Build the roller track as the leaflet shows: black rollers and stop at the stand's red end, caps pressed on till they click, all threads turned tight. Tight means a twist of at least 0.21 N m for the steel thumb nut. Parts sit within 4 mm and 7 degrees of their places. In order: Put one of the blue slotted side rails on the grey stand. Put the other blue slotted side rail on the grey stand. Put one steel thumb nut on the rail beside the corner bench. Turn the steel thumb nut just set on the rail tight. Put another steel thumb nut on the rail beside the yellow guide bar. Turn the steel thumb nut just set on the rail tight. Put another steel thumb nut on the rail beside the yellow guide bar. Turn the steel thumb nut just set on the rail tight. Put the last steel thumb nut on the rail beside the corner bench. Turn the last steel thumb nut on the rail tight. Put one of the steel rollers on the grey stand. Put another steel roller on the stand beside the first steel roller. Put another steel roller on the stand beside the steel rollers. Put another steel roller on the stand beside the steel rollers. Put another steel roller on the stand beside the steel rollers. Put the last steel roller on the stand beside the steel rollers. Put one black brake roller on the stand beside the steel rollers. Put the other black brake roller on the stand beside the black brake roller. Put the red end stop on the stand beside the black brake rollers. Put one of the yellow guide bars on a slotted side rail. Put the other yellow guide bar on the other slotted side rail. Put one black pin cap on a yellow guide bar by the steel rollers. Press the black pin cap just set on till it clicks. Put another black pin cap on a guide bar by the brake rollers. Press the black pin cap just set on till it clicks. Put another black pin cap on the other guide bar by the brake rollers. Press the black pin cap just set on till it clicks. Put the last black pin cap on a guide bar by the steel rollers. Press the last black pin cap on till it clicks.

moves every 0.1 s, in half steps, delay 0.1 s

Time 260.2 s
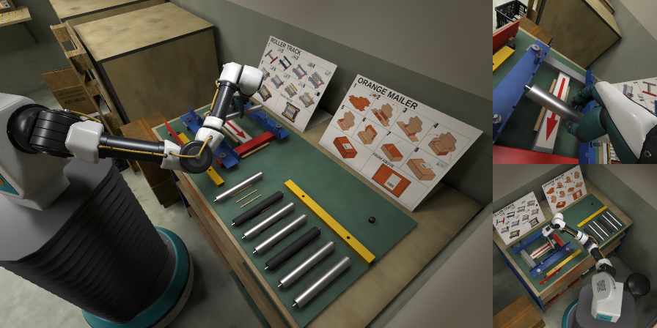C547 R480654470500600500457500590021t515530624i524566626m506566625r490543556l478541551e450632385

B528534557
B523529548
B515519532
B506508514
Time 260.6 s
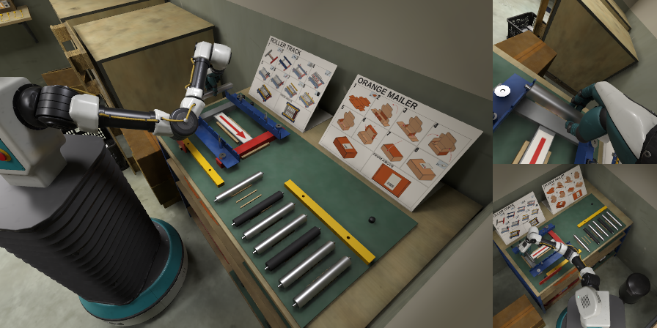C547 R450654510501600499443501582021t515530624i524566626m506566625r490543556l478541551e436632421

hold
hold
hold
hold
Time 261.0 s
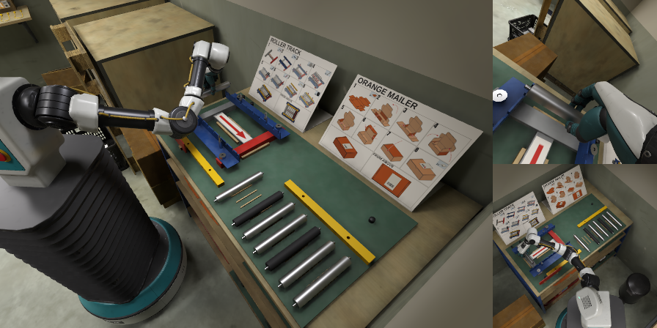C547 R450654510501600500442501582021t515530624i524566626m506566625r490543556l478541551e434631424

hold
hold
hold
hold
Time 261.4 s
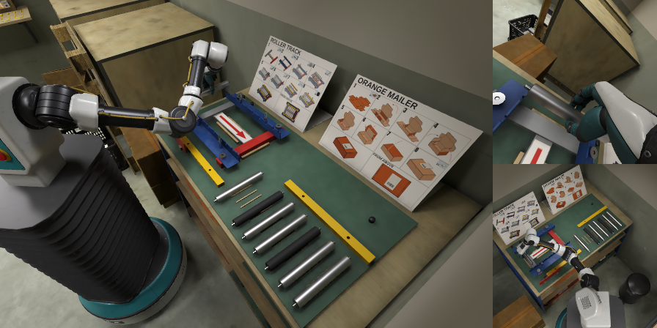C547 R449654511501600499442501582021t515530624i524566626m506566625r490543556l478541551e434632425

hold
hold
R495520497
R495544497500502500500
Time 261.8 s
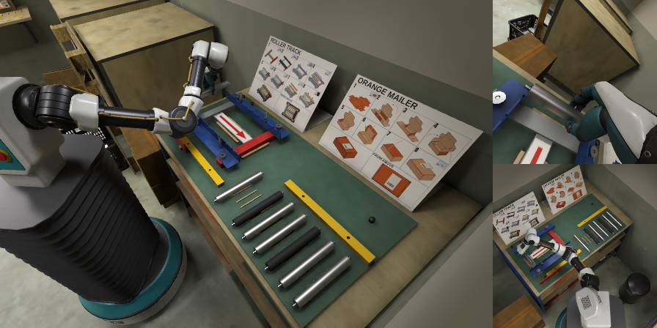C547 R449654511501600500442501582021t515530624i524566626m506566625r490543556l478541551e434632425

R495554495
R497548495500500500500
R498534498
R498520498
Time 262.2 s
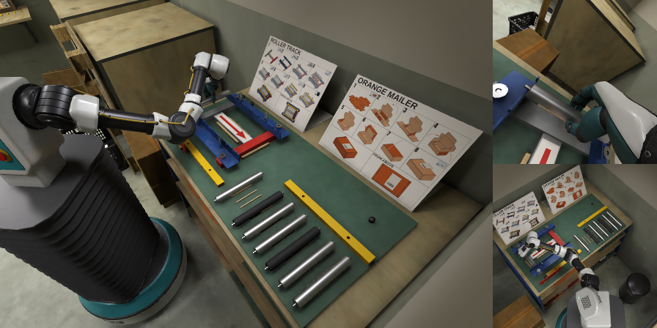C547 R449666511500600499443501582021t515530624i524566626m506566625r490543556l478541551e432636423

R498510498
R497508497
R497506497
R498504498
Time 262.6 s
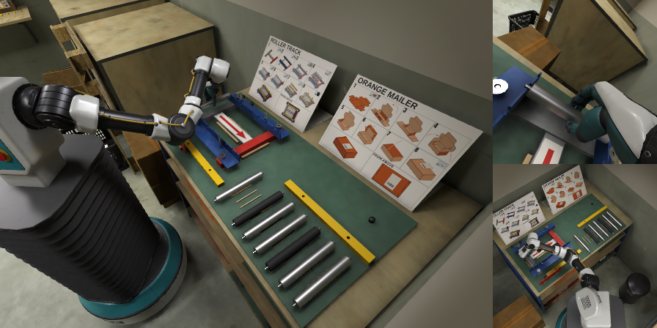C547 R449670511500600499443501582021t515530624i524566626m506566625r490543556l478541551e431637422

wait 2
R498498498t502522493i498486496m500489496
Rt501507498i499495499m500496499
Rt500499500i500501500m500501500
Rt500497500i500503500m500503500
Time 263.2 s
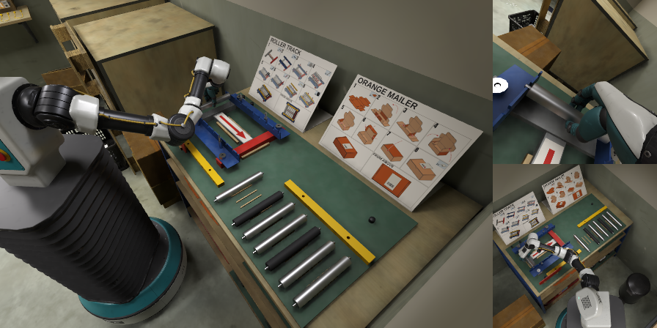C547 R449670511501600499443501582022t515530624i524566626m506567625r490543556l478541551e431638423

Rt500495500i500505500m500505500
Rt500496500
Rm500502500r500500501l500500501
Rt500498501m500499500r500498503l500499501
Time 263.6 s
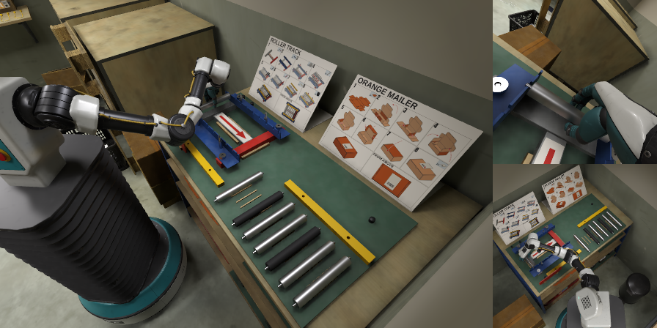C547 R449671511500600499443501582031t515525624i524571626m506571625r490543556l478541551e431638422

R496492499m500499500r500498506l500499504
R496470499t500499500i500499499r500499504l501497505
R496446497500498500500t500499500i500500499r500500503l501499506
R486432489500492500500r500500502
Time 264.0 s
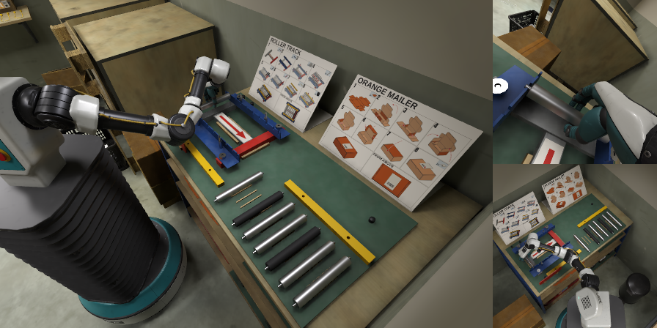C547 R449669511500600499443501582033t515523625i524571626m506571625r490541561l478540554e431637423

R472430480500486500500r500500502l500501503
R446450464500472500500r500500502l500500502
R427476448500462502500r500500502
R418488442500456502500r500500502
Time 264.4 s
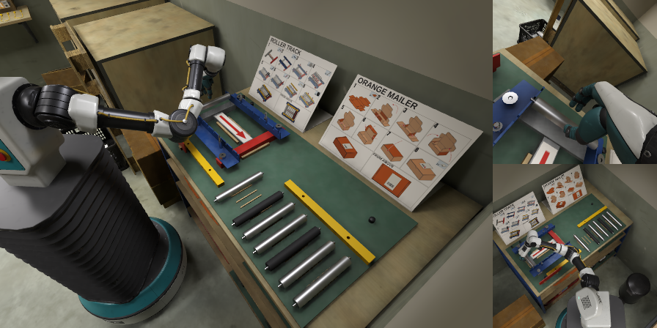C547 R443656507501600499434501575034t515523624i524572625m506571625r490541563l478539559e435632420

R420488444500458502500
R427490450500462502500r500499501
R439492459500468502500r500499501
R465494474500480502500
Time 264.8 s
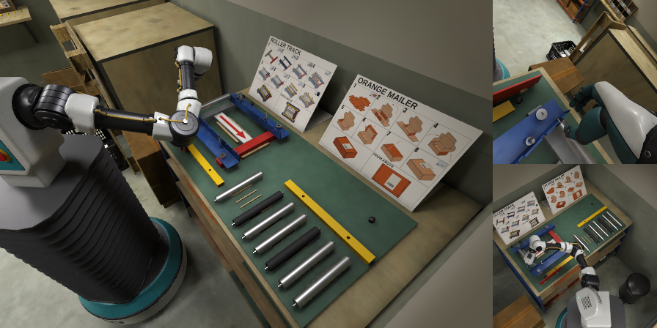C547 R427654495501600499414501551034t515522624i524572625m506571625r490541565l478539559e440627410

hold
hold
hold
R496496499
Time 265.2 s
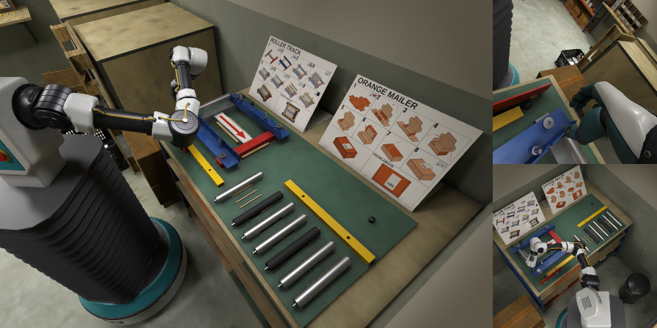C547 R422654492500600499410500544034t515522624i524572625m506571625r490540566l478539559e441625408

B498497493
B493491481
B488484468
B484479457
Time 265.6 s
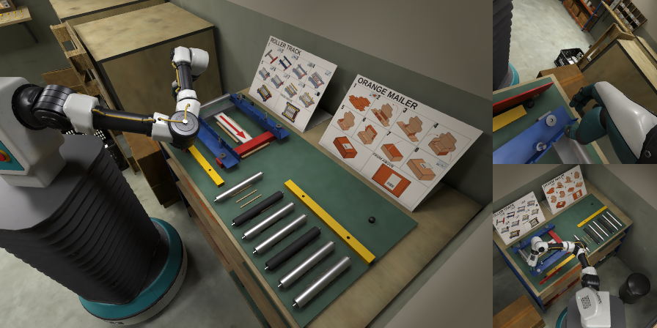C547 R425654489500600499411501546034t515522624i524572625m506571625r490540566l478539559e443625404

B480474447
B477471440
B475469435
B474468432
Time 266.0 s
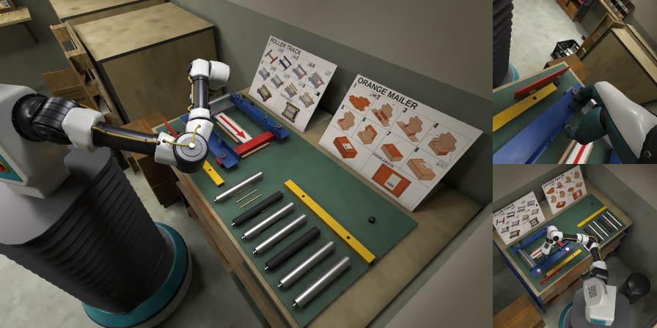C547 R449654461499600499419500559034t515522624i524572625m506571625r490540566l478539559e453625375

B475469433
B476470436
B479473443
B482476451
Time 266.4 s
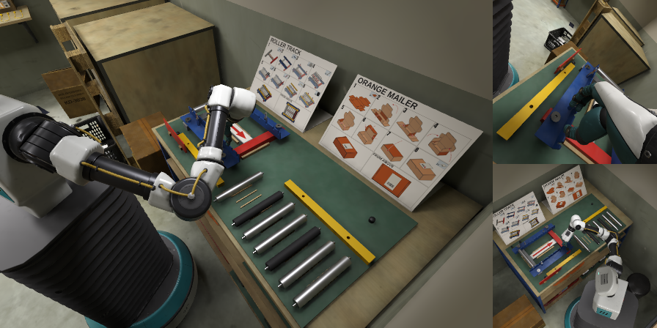C547 R472654420499600500433500574034t515522624i524572625m506571625r490540566l478539559e458625336

B486482462
B490487473
B495493486
hold
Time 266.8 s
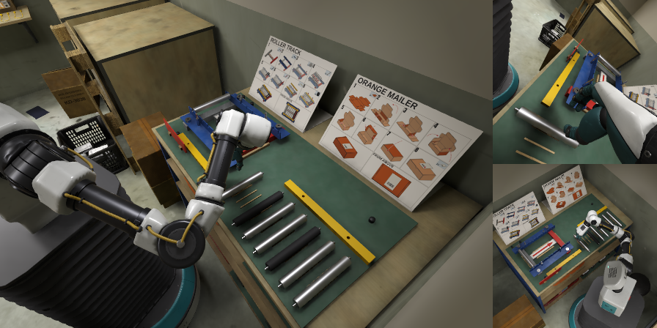C547 R481654393499600500443500582034t515522624i524572625m506571625r490540566l478539559e457626312

hold
hold
hold
hold
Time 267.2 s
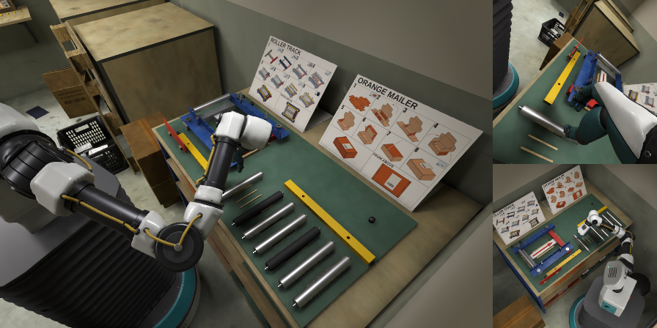C547 R481654393500600499443500582034t515522624i524572625m506571625r490540566l478539559e457626310

hold
hold
hold
R498502501
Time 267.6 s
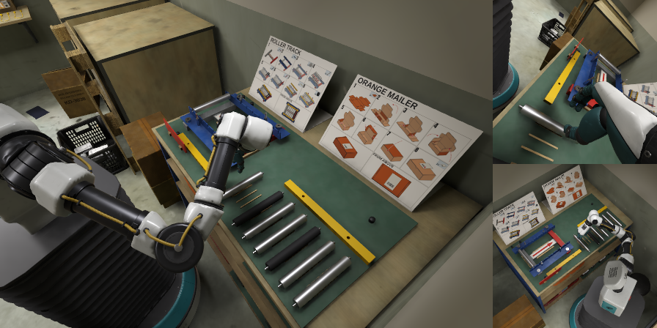C547 R482654393499600499443500582034t515522624i524572625m506571625r490540566l478539559e457626310

R498526501
R500554500
R501574502
R501580502
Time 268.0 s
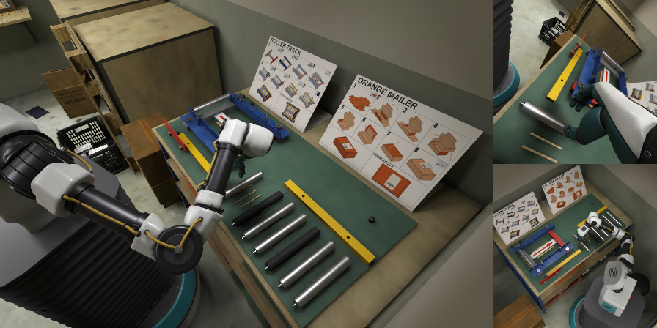C547 R482662393499600499443500582034t515522624i524572625m506571625r490540566l478539559e455629311

R500578500
R499570498499500498500
R497552499
R496532501t500505500i500496500m500495500
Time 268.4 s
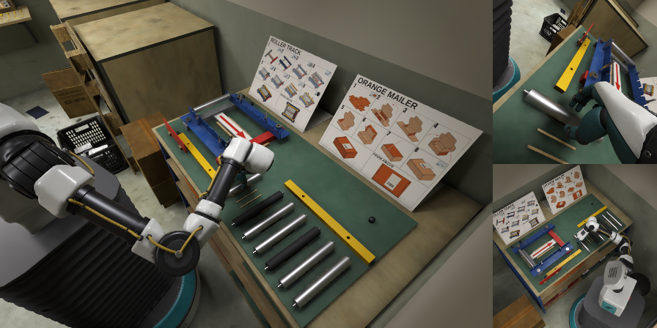C547 R482679393499600499443500582034t515522624i524572625m506571625r490540566l478539559e450639313

R498516501
Rt500505500i500496500m500495500
R497500499t500505500i500496500m501500500
R497498499t500502500i500496500
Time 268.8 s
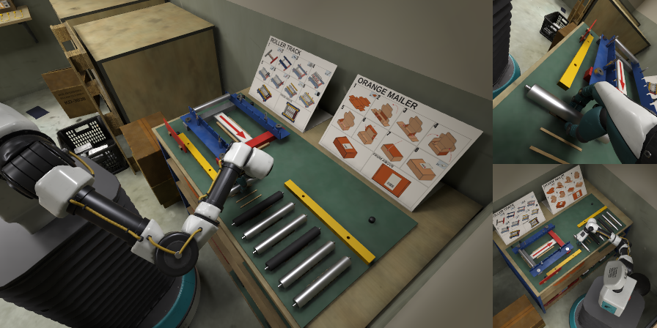C547 R482682393500600499443500582026t515527625i524568625m506567626r490540566l478539559e449642315

Ri499500500m500498499
Rt501512497i499495499m499492498r500500499l501500499
R497492499t502523492i498489497m499487495r500500497l501500497
R497468499t503530488i498485495m499484493
R498438501i498485495r500500497
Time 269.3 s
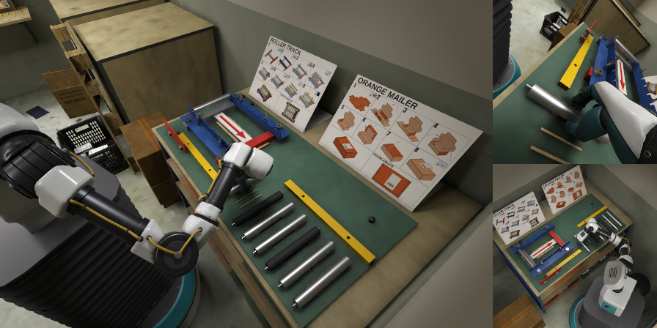C547 R482682393500600499443500582022t515530624i523567625m506567625r490540564l479539558e449642314

R498406501i498484495m499483494r500500497l501500498
R495392506l501500498
R495402531503504503500r500500497l500500498
R496420560506508506500t503529488m500484493r500500497l500500498
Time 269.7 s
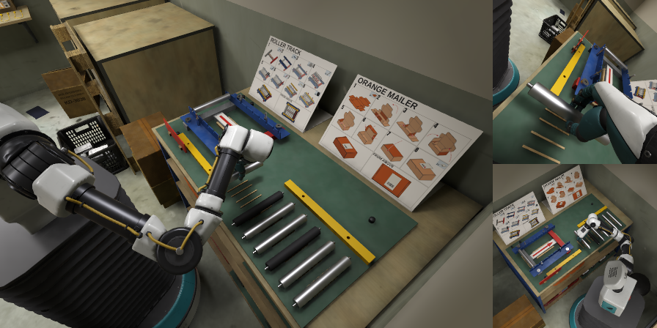C547 R482663394500600499443501582021t515530624i523566625m505566626r490540561l479539555e454633312

R495442585510512505500
R495456598510514505500r500501497l500501498
R495470604513516507500
R493480605513516507500
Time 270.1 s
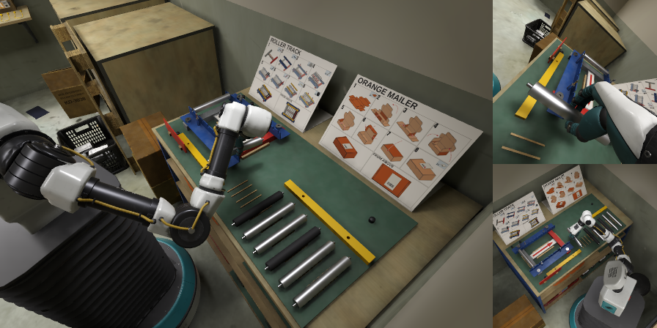C547 R482652413495600507451492587021t515530624i523566625m506566626r491540558l479540553e454640332

R492494603514516504500
R494504600514516504500t502529488r499501499l500501499
R496512587511514503500
R496514568509510501500
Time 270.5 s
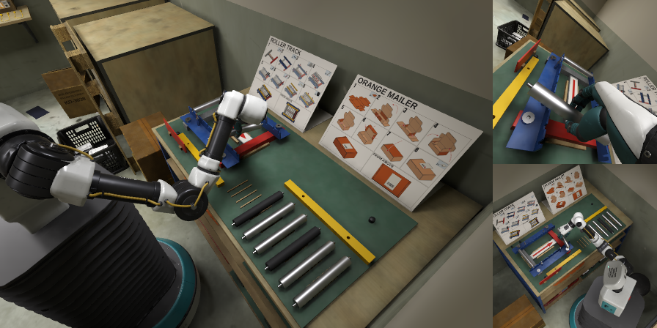C547 R481652435492598517462481591021t515530624i523566625m506566626r490541557l478541552e448646355

R497510539506506500500r500502499l500501499
hold
R497496499
hold
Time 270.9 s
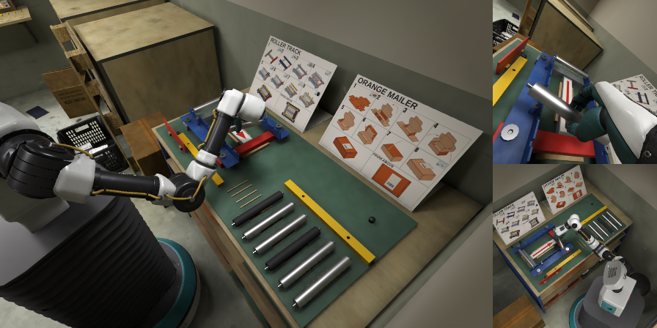C547 R481654443492598520466478591021t515530624i523566625m506566626r490543556l478542551e445647363

B501500501
B506503510
B516509525
R497498505 B526514541
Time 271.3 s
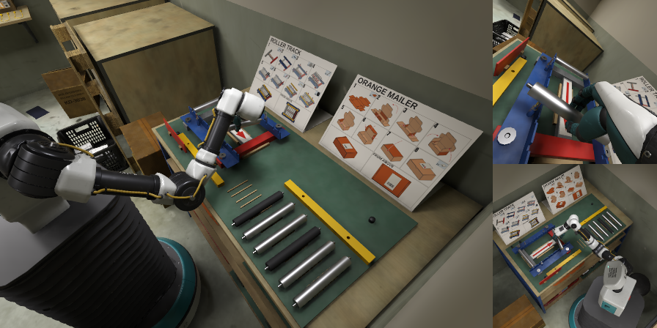C547 R479654446492598520464478591021t515530624i523566625m506566626r490543556l478542550e445648365

B533518553
B536520558
B534519554
B529516546
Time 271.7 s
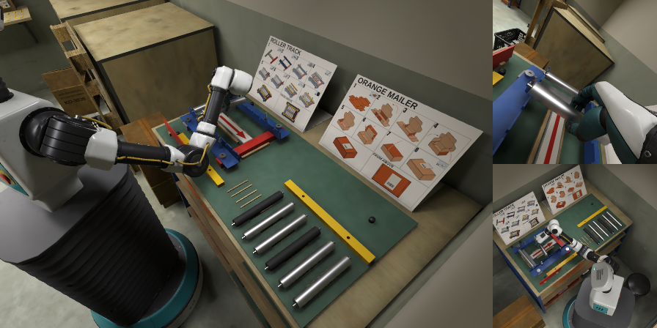C547 R465655485488598518450479584021t515530624i523566625m506566626r490543556l478542550e444648395

B520511532
Rt501529488i499485495 B509505515
hold
hold
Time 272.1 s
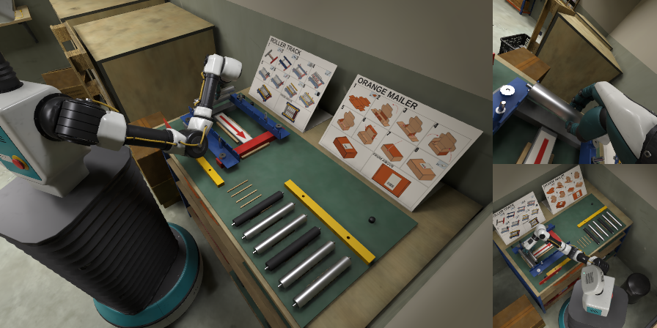C547 R455654502487598517443479580021t515530624i524566625m506566626r490543556l478542550e441648414

hold
hold
hold
hold
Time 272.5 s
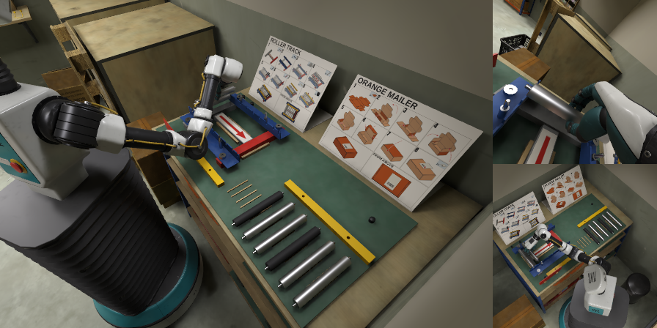C547 R455654501487598517443478580021t514530624i524566625m506566626r490543556l478542550e441648414

hold
hold
hold
hold
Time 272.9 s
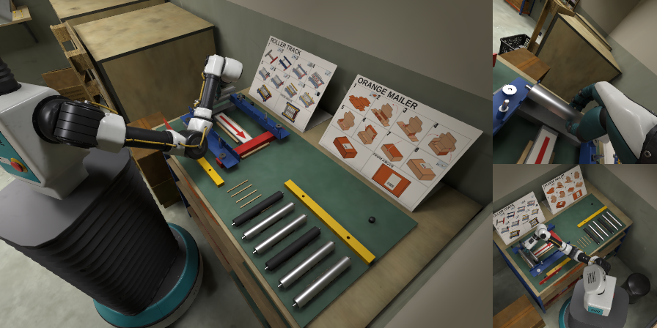C547 R456654501487598517443478580021t514530624i524566625m506566626r490543556l478542550e441648414

R498518498
R500542496500498500500
R500552496
R498546496
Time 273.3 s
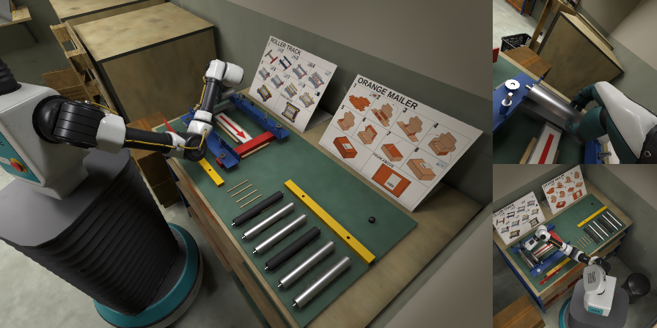C547 R456661501487598517443478579021t514530624i524566625m506566626r490543556l478542550e440649413

R498534498498500500500
R498520498
R496510498
R496508498
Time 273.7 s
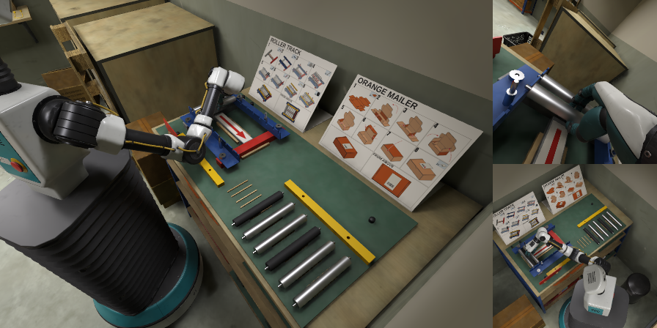C547 R456668500486598516443479579021t514530624i524566625m506566626r490543556l478542550e439651412

R498506498
R498504498t503529489
R498502498
hold
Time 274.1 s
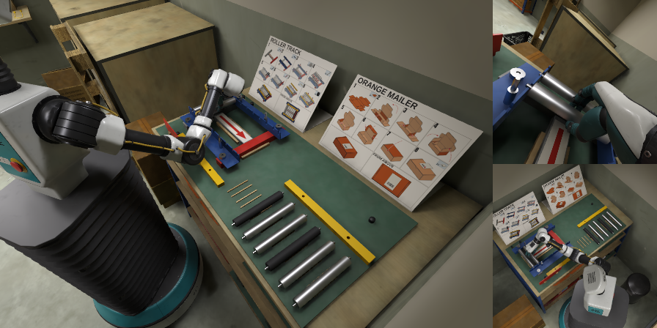C547 R456670501486598516443479579021t515530624i524566625m506566626r490543556l478542550e438652411

hold
hold
R498498496t502522493i498489497m500487495
Rt500508498i499496499m500496498
Rt500499500i500501500m500501500
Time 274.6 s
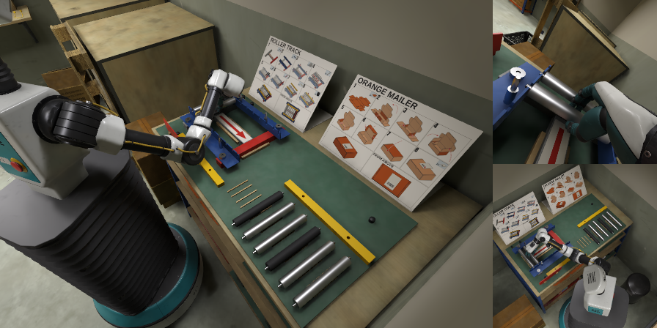C547 R455670501487598516443479579022t515530624i524566625m506566626r490543556l478542550e438652411

Rt500497500i501503500m500503500
Rt500495500i500504500m500504500
hold
Ri500502500
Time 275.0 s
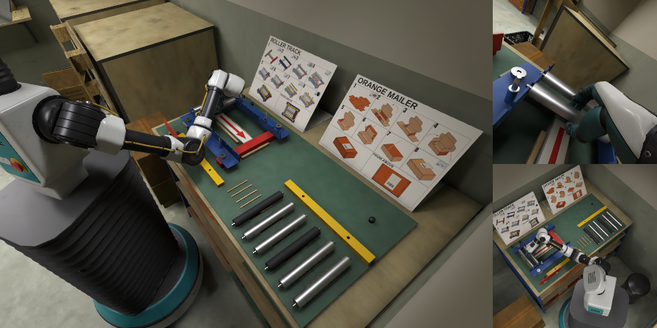C547 R456670500487598516443479579030t515526624i524571625m506570626r490543556l478542550e438652411

R498496500i500499500m499502500
R498492500
R500470496
R502446492
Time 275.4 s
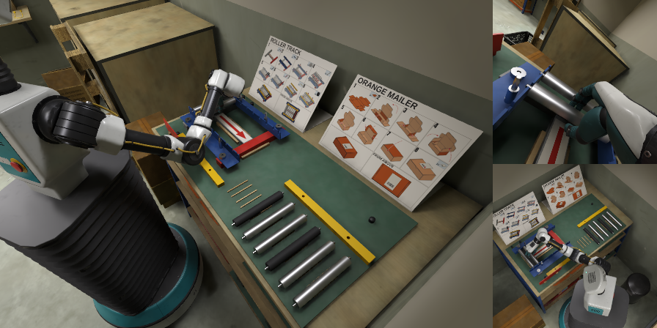C547 R456669500486598516443479579032t515524624i524571625m505572626r490543556l478542550e438652411

R502432494t500498500m501499500r500499502l500499501
R498434498r500496503l501498505
R496458498r500498506l500498504
Rr500499504l501498506
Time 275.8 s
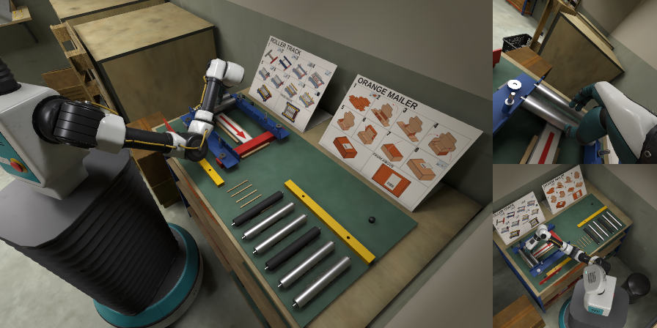C547 R456657499487598516443479579033t515523624i524570625m506572626r490541558l478540553e441649412

R498496498r500500503
Ri500501500r500501504l501499504
R498494500
R498484500r500500502e500484502
